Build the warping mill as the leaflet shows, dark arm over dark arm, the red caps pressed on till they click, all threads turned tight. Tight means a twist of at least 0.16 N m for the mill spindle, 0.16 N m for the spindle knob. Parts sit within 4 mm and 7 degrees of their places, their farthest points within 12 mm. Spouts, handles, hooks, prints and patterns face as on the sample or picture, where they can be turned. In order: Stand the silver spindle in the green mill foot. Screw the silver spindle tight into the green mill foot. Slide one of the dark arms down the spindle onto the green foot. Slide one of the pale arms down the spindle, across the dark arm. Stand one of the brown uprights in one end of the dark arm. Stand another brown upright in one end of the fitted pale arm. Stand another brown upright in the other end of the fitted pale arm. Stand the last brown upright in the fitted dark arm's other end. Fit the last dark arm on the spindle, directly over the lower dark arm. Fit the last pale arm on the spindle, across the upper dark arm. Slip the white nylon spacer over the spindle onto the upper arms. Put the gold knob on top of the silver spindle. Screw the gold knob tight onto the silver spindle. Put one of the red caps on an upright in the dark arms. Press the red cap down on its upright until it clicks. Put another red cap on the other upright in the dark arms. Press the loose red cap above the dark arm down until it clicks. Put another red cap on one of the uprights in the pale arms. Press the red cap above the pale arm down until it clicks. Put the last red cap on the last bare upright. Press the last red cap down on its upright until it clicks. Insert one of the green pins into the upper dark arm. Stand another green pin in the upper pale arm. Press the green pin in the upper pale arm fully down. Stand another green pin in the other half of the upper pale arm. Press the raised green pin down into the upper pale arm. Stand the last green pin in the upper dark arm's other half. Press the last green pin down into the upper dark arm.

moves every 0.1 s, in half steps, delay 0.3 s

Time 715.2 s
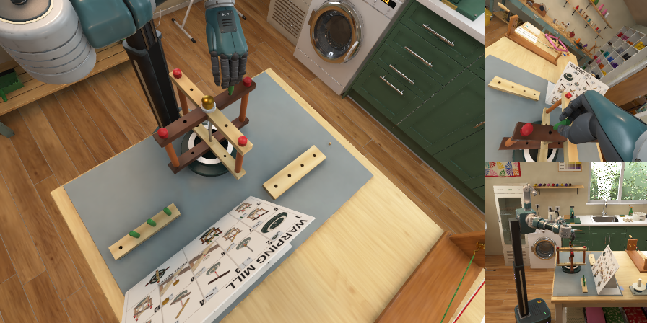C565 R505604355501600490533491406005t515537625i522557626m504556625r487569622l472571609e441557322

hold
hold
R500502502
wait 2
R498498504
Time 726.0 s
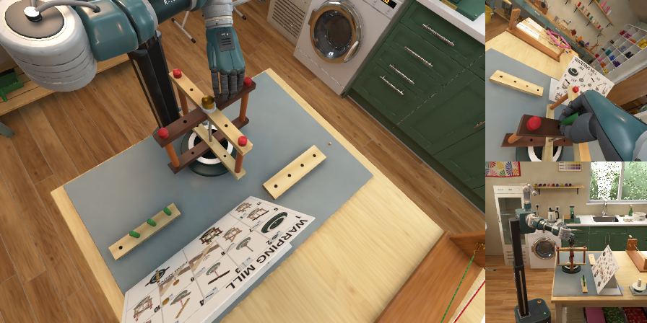C565 R504614355500600491534492406004t512539624i522556626m505560627r487569622l472571609e440561323

hold
R498506504
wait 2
R498500504
hold
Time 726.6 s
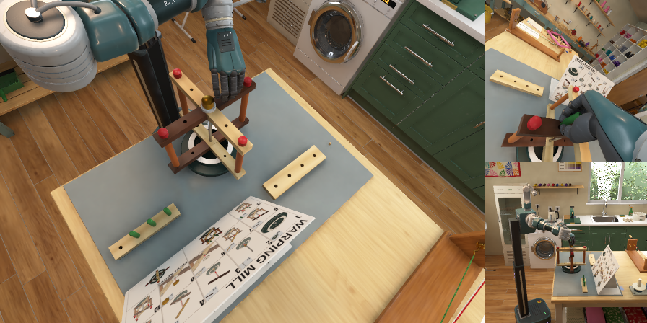C565 R504615355500600492534492406003t512540624i522555626m505560627r487569622l472571609e440562323

hold
R500498504
R500496504
R498494504506500500500
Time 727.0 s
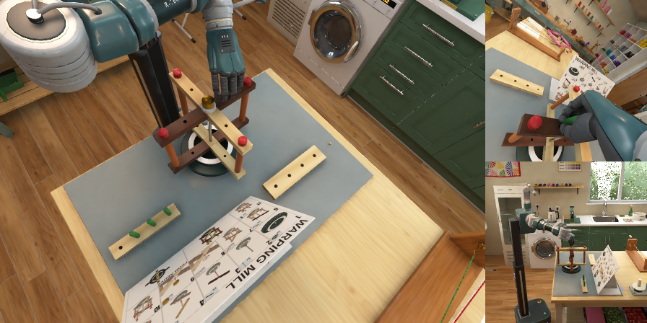C565 R504615355500600492534492406002t512540624i522555626m505559627r487569622l472571609e440562323

R498492506514500499500
R498492506518500499500
R498496506520500501500
R498500506520500501500
